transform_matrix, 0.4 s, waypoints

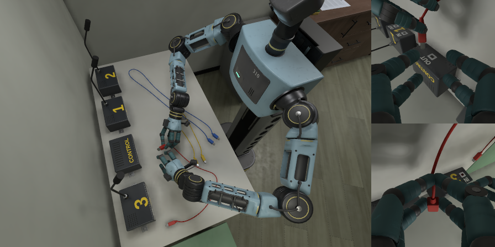R 484 62 85, 48 61 -63, -31 79 52, 0, tips 18 -3 130, 19 6 131, -19 12 130, -19 -13 130. L 525 135 124, 26 -75 -60, 0 63 -78, 32, tips 19 24 130, 19 -24 131, -19 -22 131, -19 22 131. Base. Camera 548 380 903, -20 -43 -88, -93 36 3
right matrix: -0.817 -0.314 0.484 0.484 0.055 0.793 0.607 0.062 -0.574 0.523 -0.630 0.085; gripper: 0.000; thumb: 0.018 -0.003 0.130; index: 0.019 0.006 0.131; middle: -0.019 0.012 0.130; ring: -0.019 -0.013 0.130
left matrix: -0.965 0.000 0.261 0.525 -0.204 0.626 -0.753 0.135 -0.163 -0.780 -0.604 0.124; gripper: 0.032; thumb: 0.019 0.024 0.130; index: 0.019 -0.024 0.131; middle: -0.019 -0.022 0.131; ring: -0.019 0.022 0.131
base: 0.000 0.000 0.000

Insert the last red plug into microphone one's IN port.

right matrix: -0.859 -0.022 0.512 0.523 0.009 0.998 0.058 0.022 -0.512 0.054 -0.857 0.050; thumb: 0.019 0.036 0.093; index: 0.019 -0.043 0.067; middle: -0.019 -0.038 0.072; ring: -0.019 0.037 0.073
left matrix: -0.970 -0.007 0.241 0.558 -0.109 0.905 -0.411 0.260 -0.216 -0.425 -0.879 0.102; gripper: 0.031; thumb: 0.019 0.023 0.130; middle: -0.019 -0.023 0.131; ring: -0.019 0.023 0.131
